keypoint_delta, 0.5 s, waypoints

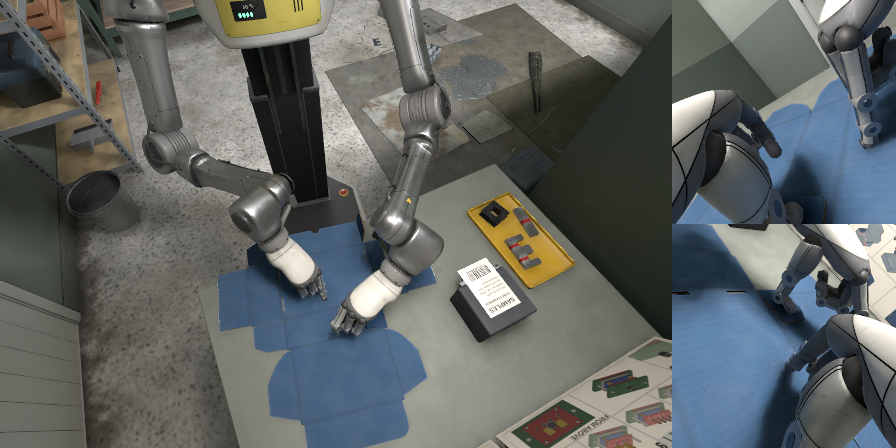R -92 750 289, 1 100 -2, 70 -2 -71, 68, tips 9 -8 133, 17 104 137, 7 47 80, -11 44 71. L 5 741 194, -25 94 -23, 68 34 64, 30, tips 14 -18 122, 16 -83 124, 7 -47 80, -11 -44 71. Base. Camera 766, -3 86 51, 100 3 0

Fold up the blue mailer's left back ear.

R500506500497500504503500497t501503501i501514495m500500500r500500500 L513437525503502504496499498t500501501i500500499m500500499r500500500 B500500500
